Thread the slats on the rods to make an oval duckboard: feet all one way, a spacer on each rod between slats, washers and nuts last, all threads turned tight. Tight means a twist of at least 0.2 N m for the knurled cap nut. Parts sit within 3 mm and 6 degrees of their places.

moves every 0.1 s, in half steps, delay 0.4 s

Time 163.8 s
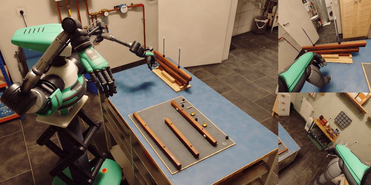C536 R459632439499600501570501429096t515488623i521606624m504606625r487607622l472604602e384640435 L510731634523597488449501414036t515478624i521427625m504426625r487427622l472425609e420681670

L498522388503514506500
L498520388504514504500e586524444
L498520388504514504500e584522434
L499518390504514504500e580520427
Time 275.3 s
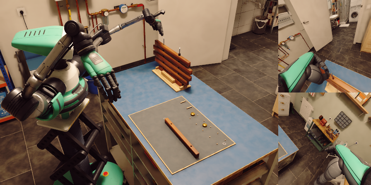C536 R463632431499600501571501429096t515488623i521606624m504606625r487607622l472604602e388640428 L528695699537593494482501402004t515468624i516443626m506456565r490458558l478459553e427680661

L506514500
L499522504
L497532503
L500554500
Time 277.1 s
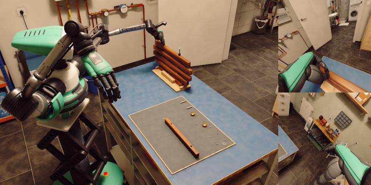C536 R463632431499600501571501429096t515488623i521606624m504606625r487607622l472604602e388640428 L531713697537593494482501402005t515469624i516442626m506456565r490458558l478459553e425680661

Lt500506500i498488499m500499503r500501504l501501504
Lt500503500i498489499m500500504l500500503
Lt501500500i499492499m500500504l500500503
L497498500i500501500m500499504r500500502
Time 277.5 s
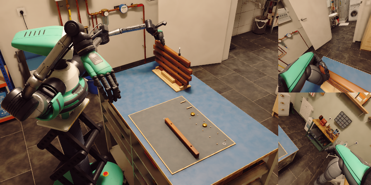C536 R463632431499600501571501429096t515488623i521606624m504606625r487607622l472604602e388640428 L531713697537593494482501402008t515471624i516440626m506456565r490458558l478459553e425680661

L489496500t500499500m500500502r500500502l500500502
L479490504i501504501m500500502r500500502
L470474507m500500502r500500502e475496506
L468460507499500501500r500500502l501501501e476498504
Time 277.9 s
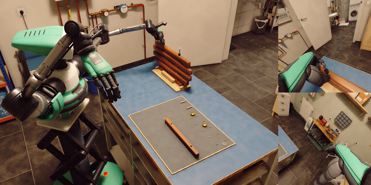C536 R463632431499600501571501429096t515488623i521606624m504606625r487607622l472604602e388640428 L531713697537593494482501402018t515475624i514428625m506456569r490459562l478459556e425680661

L476458504m500500502r500501502l501502502e489498503
L490466501l501501501e497500500
L499480501m500501501
L500492500
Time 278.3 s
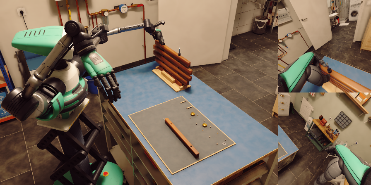C536 R463632431499600501571501429096t515488623i521606624m504606625r487607622l472604602e388640428 L526709698537593494482501402016t515474624i515432626m507455572r490459564l478459558e420679662

L500498500
hold
hold
Lt500504501i500495501m499500504r500500501
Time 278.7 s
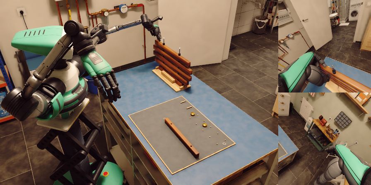C536 R463632431499600501571501429096t515488623i521606624m504606625r487607622l472604602e388640428 L524704698536593493482500402015t515474624i516432626m507456574r490460566l479461559e420679663

Lt500515502i500485502m499497521r500502512l501502505
Lt500528501i501474501m497475543r498488541l500500526
Lt501530499i503473499m497452544r497461553l497477546
Lt500523496i506478496m499443527r496435540l492442539
Lr500452516l492442517
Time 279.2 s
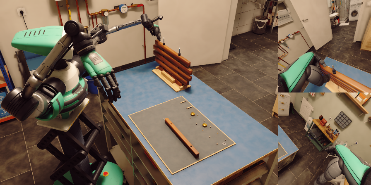C536 R463632431499600501571501429096t515488623i521606624m504606625r487607622l472604602e388640428 L524704698536593493482500402018t515476625i516429626m506457577r490460567l479461559e420679663

Lm501481500r501475500l497464498
Lr501488498l500486495
Li500499500l501494497
Ll499494497
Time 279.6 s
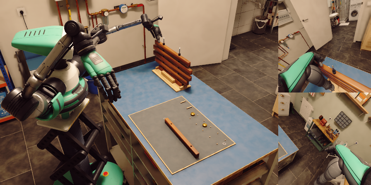C536 R463632431499600501571501429096t515488623i521606624m504606625r487607622l472604602e388640428 L524704698536593493482500402093t515509624i520398625m503405626r487412624l474423610e420679662

hold
hold
hold
hold
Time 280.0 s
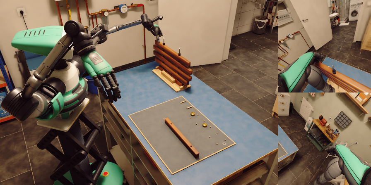C536 R463632431499600501571501429096t515488623i521606624m504606625r487607622l472604602e388640428 L524704698536593493482500402096t515512623i521394624m504394625r488394622l473399604e420679663

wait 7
L486492492t500489501i500509501m500505500r500504500l501503502
L472484480t500484501i500514501m500511500r500510500l501507504
L456478459500502500500t500483501i500514500m500513500r500511499l501509504
L450480440500506500500t500485500i500512500m500513500r500510499l500509504
L460490424500508503500t500487500i500513500m500513500r500511500l500508503
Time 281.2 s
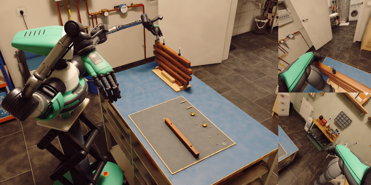C536 R464632432499600501571501429096t515488623i521606624m504606625r487607622l472604602e388640428 L523703698536593493482500402096t515509623i521397625m504395625r488394622l472396602e419679663

L477502412501510504500t500488500i500514500m500512500r500513500l500508503
L498518402500514506500t500490500i500513500m500512500r500512500l500511502
L512530394500516506500t500497500i500505500m500512500r500512500l500514501
L519536390500518508500t500499500i500504500m500505500r500506500l500511500
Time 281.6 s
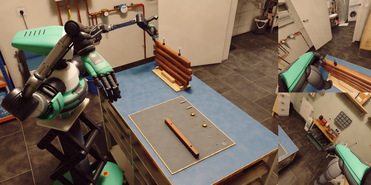C536 R463632432499600501571501429096t515488623i521606624m504606625r487607622l472604602e388640428 L514700687536593493479500402060t515489624i521415625m504412625r488409621l472407608e409676664

L520536388501518507500t500499500m500504500r500505500l500502499
L520536391501518507500r500504500l500502500
L520536391501518507500m500501500l500502500
L519536390501518507500t501493500i500504500m500502500
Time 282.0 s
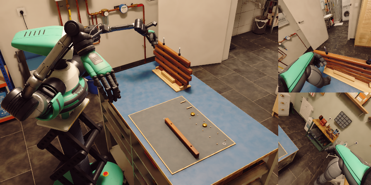C536 R463632431499600501571501429096t515488623i521606624m504606625r487607622l472604602e388640428 L516705665531595490469501405040t515481624i521426625m504426625r488423622l472423610e411676663

L520536388503516506500t500499500i499500500m499500500
L522536390501516504500t501494499i500503500m500502500
L522536390501518504500t500502500i500498500m500500501
L520534391503518506500
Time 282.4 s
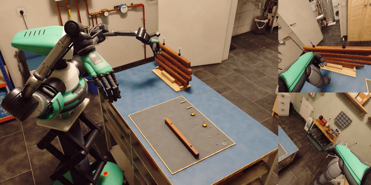C536 R463632431499600501571501429096t515488623i521606624m504606625r487607622l472604602e388640428 L520712642525596489458500409035t515479624i521429625m504427625r488427622l472425609e421679662

L520534391503516506500m500499500
L520536391503516506500i500499500e577526458
L519536390503518506500e573522454
L522532390504518504500e572524447
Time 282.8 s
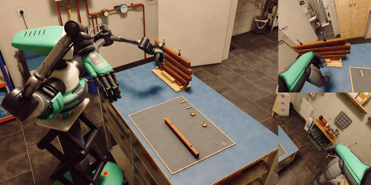C536 R463632431499600501571501429096t515488623i521606624m504606625r487607622l472604602e388640428 L525720620520597488447500415034t515477624i521429625m504428626r488427622l472425609e436684658

L520534391504516504500e572532436
L519534390504516504500e567530432
L519538390504516504500e562528429
L522536390503518503500e556524423
